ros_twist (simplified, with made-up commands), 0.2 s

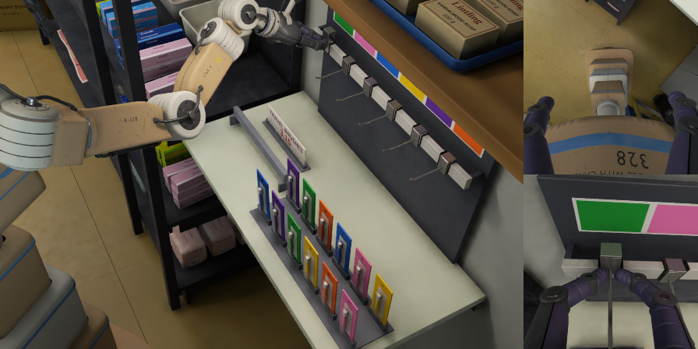R 689 -506 294, 67 -52 -52, -60 -80 2, 6, tips 0 -11 146, 0 12 147. L 283 -26 437, 0 0 -100, 0 -100 0, 126, tips 0 75 146, 0 -74 147. Base. Camera -442 -917 1124, 61 30 -73, 45 -89 1

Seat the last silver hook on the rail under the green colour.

right_twist: {linear: {x: 0.007, y: -0.008, z: -0.020}, angular: {x: 0.00, y: 0.00, z: 0.00}}
right_gripper: {position: 0.000}
right_thumb: {thumb_x: 0.000, thumb_y: 0.000, thumb_z: 0.000}
right_index: {index_x: 0.000, index_y: 0.000, index_z: 0.000}
left_twist: {linear: {x: 0.002, y: 0.001, z: 0.000}, angular: {x: 0.00, y: 0.00, z: 0.00}}
left_gripper: {position: 0.126}
left_thumb: {thumb_x: 0.000, thumb_y: 0.000, thumb_z: 0.000}
left_index: {index_x: 0.000, index_y: 0.000, index_z: 0.000}
cmd_vel: {linear: {x: 0.000, y: 0.000}, angular: {z: 0.00}}
